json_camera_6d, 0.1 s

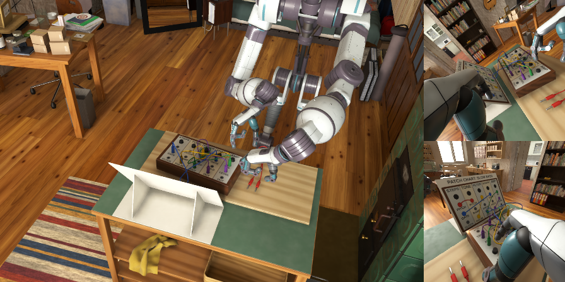R 143 11 1644, 4 98 21, -98 8 -17, 49, tips 21 10 153, 21 105 155, 9 54 93. L 167 133 1381, -6 75 65, 93 28 -24, 35, tips 23 -20 140, 23 -96 141, 9 -54 93. Base. Camera 2044, 4 -75 -66
{"right": {"position": [0.143, 0.011, 1.644], "rotation": [0.179, 0.203, -0.963, -0.983, 0.077, -0.167], "gripper": 0.049, "thumb": [0.021, 0.010, 0.153], "index": [0.021, 0.105, 0.155], "middle": [0.009, 0.054, 0.093]}, "left": {"position": [0.167, 0.133, 1.381], "rotation": [0.367, -0.594, 0.716, 0.929, 0.280, -0.244], "gripper": 0.035, "thumb": [0.023, -0.020, 0.140], "index": [0.023, -0.096, 0.141], "middle": [0.009, -0.054, 0.093]}, "base": [0.000, 0.000, 0.000]}

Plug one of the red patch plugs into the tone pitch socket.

{"right": {"position": [0.189, 0.051, 1.638], "rotation": [-0.028, 0.106, -0.994, -0.997, -0.081, 0.020], "gripper": 0.049, "thumb": [0.022, 0.011, 0.153], "index": [0.021, 0.105, 0.155], "middle": [0.009, 0.054, 0.093]}, "left": {"position": [0.167, 0.135, 1.382], "rotation": [0.367, -0.595, 0.715, 0.929, 0.274, -0.249], "gripper": 0.035, "thumb": [0.022, -0.020, 0.140], "index": [0.023, -0.096, 0.141], "middle": [0.009, -0.054, 0.093]}, "base": [0.000, 0.000, 0.000]}
